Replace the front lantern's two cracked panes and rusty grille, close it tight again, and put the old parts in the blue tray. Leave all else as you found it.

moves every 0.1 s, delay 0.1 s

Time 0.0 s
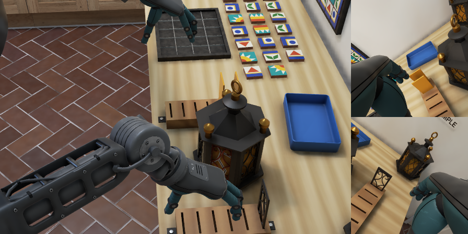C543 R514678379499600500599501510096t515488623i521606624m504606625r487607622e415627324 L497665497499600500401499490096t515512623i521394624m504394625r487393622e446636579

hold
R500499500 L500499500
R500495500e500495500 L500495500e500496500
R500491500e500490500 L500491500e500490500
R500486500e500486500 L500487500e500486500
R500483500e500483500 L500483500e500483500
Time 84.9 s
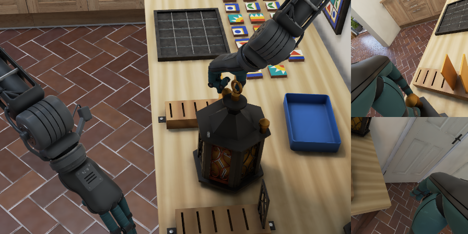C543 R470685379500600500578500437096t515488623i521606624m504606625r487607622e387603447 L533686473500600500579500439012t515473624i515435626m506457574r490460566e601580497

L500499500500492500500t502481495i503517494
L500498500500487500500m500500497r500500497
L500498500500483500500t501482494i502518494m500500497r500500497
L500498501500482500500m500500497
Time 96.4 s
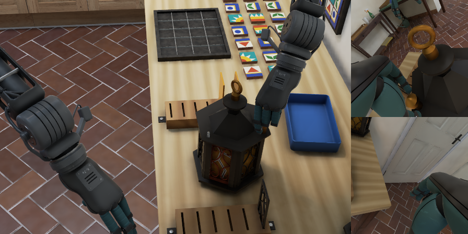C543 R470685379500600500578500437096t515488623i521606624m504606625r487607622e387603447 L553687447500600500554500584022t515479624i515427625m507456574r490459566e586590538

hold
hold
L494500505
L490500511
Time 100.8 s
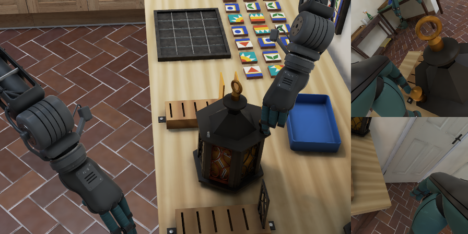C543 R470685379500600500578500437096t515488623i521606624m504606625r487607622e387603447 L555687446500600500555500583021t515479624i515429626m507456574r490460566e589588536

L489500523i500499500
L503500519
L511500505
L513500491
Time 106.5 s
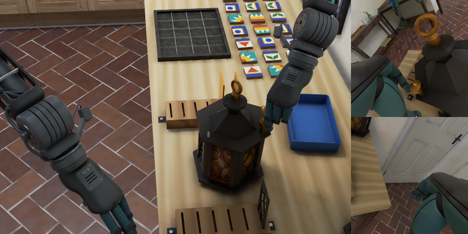C543 R470685379500600500578500437096t515488623i521606624m504606625r487607622e387603447 L558687447500600500555500583021t515479624i515428625m507456574r490460566e590586535

L477499512i500499500
L489500523
L503501520
L511500505
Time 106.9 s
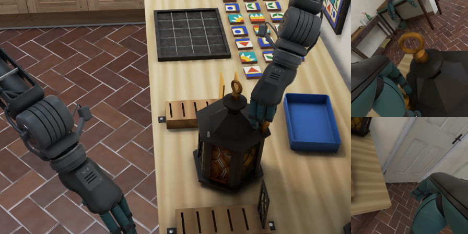C543 R470685379500600500578500437096t515488623i521606624m504606625r487607622e387603447 L551687451500600500555500584021t515479624i515428625m507456574r490460566e589586538

L514500491
L520500486i499501500
L526499486
L514500487i498507500
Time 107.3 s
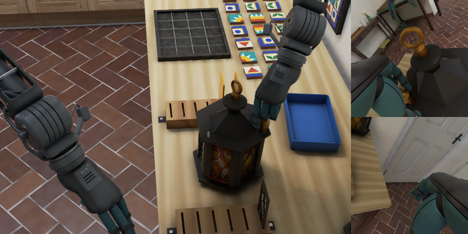C543 R469685379500600500578500437096t515488623i521606624m504606625r487607622e387603447 L554687451499600500556501583024t515479624i516421626m507456574r490460566e590584537

L491500487i500507500
L476500497i500502500
L476500512i501500500
L489500522
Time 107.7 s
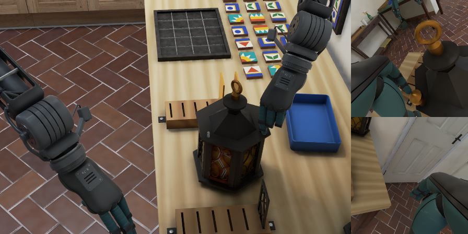C543 R470685379500600500578500437096t515488623i521606624m504606625r487607622e387603447 L554687446500600500555500583021t515479624i515429626m507456574r490460566e590587535

L504500519
L512500506
L513500491
L519500486
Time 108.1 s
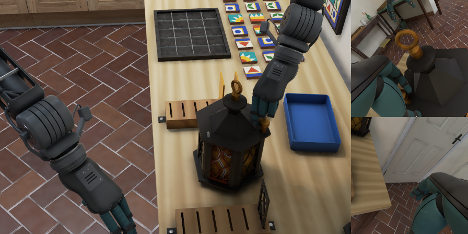C543 R470685379500600500578500437096t515488623i521606624m504606625r487607622e387603447 L552687453500600500555500584022t515479624i516426626m507456574r490460566e590584539

L525499487
L514500487i498507499
L492500487i499508499
L477500496i500502499
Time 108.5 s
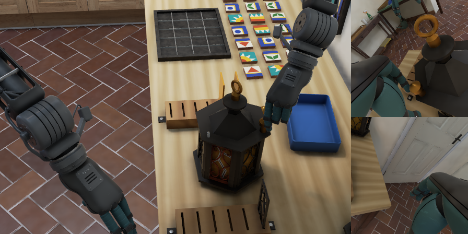C543 R470685379501600500578500437096t515488623i521606624m504606625r487607622e387603447 L559687448500600500555500583022t515479624i515427626m507456574r490460566e591585535

L477500512
L489500522i500499500
L503500519
L512500505
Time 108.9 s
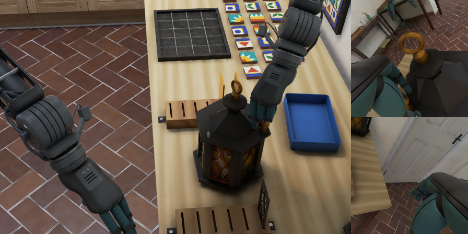C543 R470685379500600500578500437096t515488623i521606624m504606625r487607622e387603447 L551687452500600500555500584021t515479624i515428625m507456574r490460566e589585539

L514500492
L520500487
L525499487
L514500486i499508500
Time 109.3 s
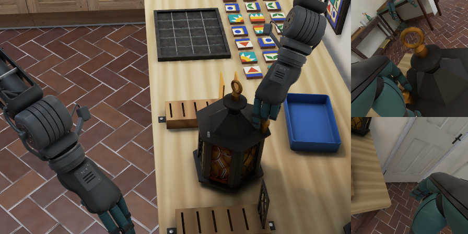C543 R469685379500600500578500437096t515488623i521606624m504606625r487607622e387603447 L556687450500600499555501583025t515479624i515420626m507456574r490460566e592584536

L491501487i500508500
L477500497i500502500
L477499513i500499500
L489500522
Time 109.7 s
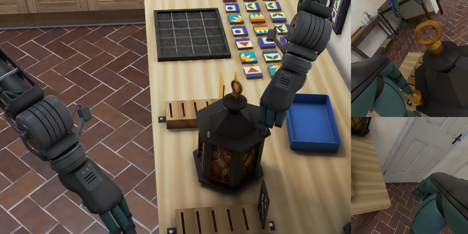C543 R470685379500600500578500437096t515488623i521606624m504606625r487607622e387603447 L553687447500600500555500583021t515479624i515429626m507456574r490460566e589587537

L503500519
L512500505
L514500491
L519500486
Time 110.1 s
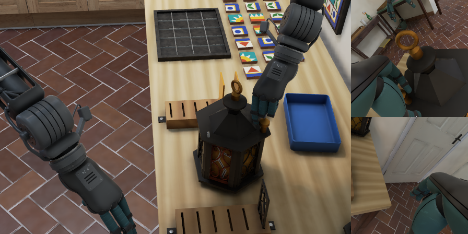C543 R470685379500600500578500437096t515488623i521606624m504606625r487607622e387603447 L552687453500600500555500583022t515479624i516426626m507456574r490460566e590584539

L525499487i498502499e509495489
L513500487i498508499
L492500487i500508499
L477501497i500502500
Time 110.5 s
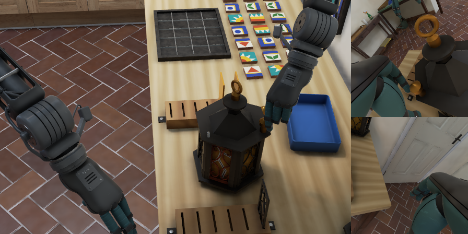C543 R470685379501600500578500437096t515488623i521606624m504606625r487607622e387603447 L559687448501600500555500583022t515479624i515427625m507456574r490460566e593584534

L476500513i500499500
L489500522
L503500519i500499500
L511500505
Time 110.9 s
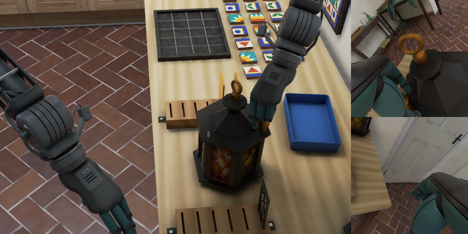C543 R470685379500600500578500437096t515488623i521606624m504606625r487607622e387603447 L551687452500600500555500584021t515479624i515428625m507456574r490460566e591584538

L514500492
L520500486
L525499486
L514499486i499507499
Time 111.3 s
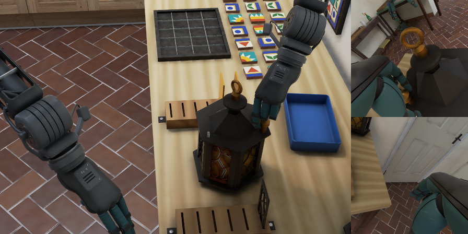C543 R469685379500600500578500437096t515488623i521606624m504606625r487607622e387603447 L554687451499600500556501583024t515479624i516421626m507456574r490460566e592583536

L492500486i500507499
L482501491i500502500
L485500501
L491500506i500499500
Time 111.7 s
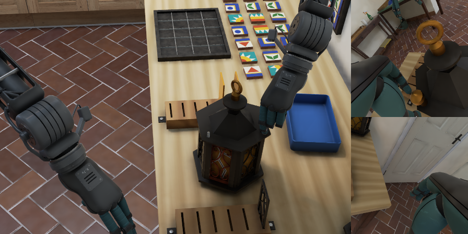C543 R470685379500600500578500437096t515488623i521606624m504606625r487607622e387603447 L554687446500600500555500584021t515479624i515428625m507456574r490460566e591586534

hold
hold
hold
hold
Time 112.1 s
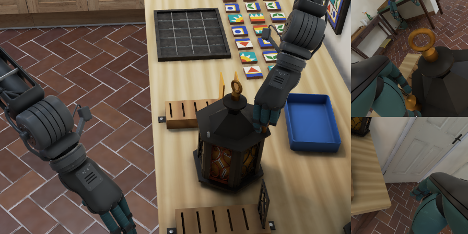C543 R470685379500600500578500437096t515488623i521606624m504606625r487607622e387603447 L552687447500600500555500584021t515479624i515428625m507456574r490460566e591586534

L495500506
L492500512
L497500518
L507500517
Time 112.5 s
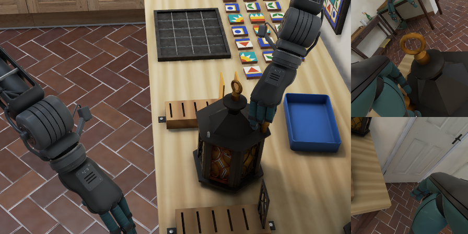C543 R470685379500600500578500437096t515488623i521606624m504606625r487607622e387603447 L550687450500600500555500584021t515479624i515428625m507456574r490460566e590586536

L512500505
L514500491
L519500486
L525499486
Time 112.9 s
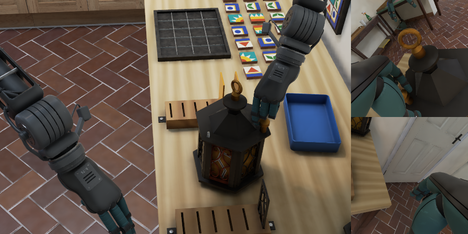C543 R469685379500600500578500437096t515488623i521606624m504606625r487607622e387603447 L553687452499600500556500583023t515479624i517425625m507456574r490460566e592583537

L515499486i498507500
L492500487i500508500
L476501497i500502500
L476500512
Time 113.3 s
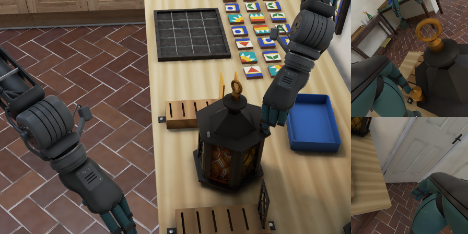C543 R470685379500600500578500437096t515488623i521606624m504606625r487607622e387603447 L554687446500600500555500583021t515479624i515429625m507456574r490460566e592586534

L489500522i500499500
L503500518
L511500504
L513500491
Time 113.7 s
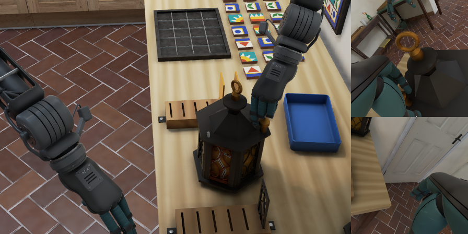C543 R470685379500600500578500437096t515488623i521606624m504606625r487607622e387603447 L552687453500600500555500584022t515479624i515427626m507456574r490460566e591583538

L519500486
L525499487
L513500488i499506499
L491500488i500506499
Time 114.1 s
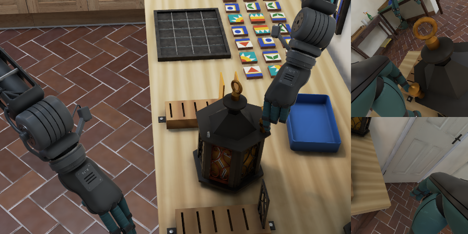C543 R470685379500600500578500437096t515488623i521606624m504606625r487607622e387603447 L559687449501600500555500583022t515479624i515426626m507456574r490460566e593583535

L477500497i500501500
L477500513
L489500522
L503500518
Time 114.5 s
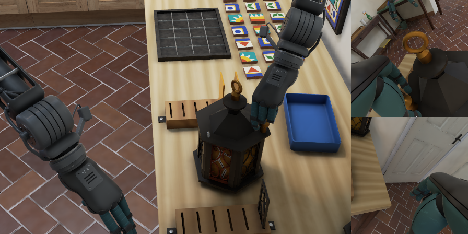C543 R470685379500600500578500437096t515488623i521606624m504606625r487607622e387603447 L550687450500600500555500583021t515479624i515428625m507456574r490460566e591586535

L511500504
L513500491
L519500486
L525499487
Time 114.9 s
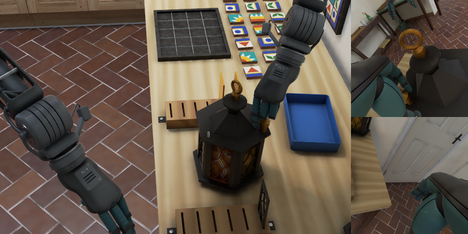C543 R469685379500600500578500437096t515488623i521606624m504606625r487607622e387603447 L553687451499600500555500583023t515479624i516425626m507456574r490460566e592583537

L513500488i499506499
L492501487i500506499
L482501492i500501500
L485500502
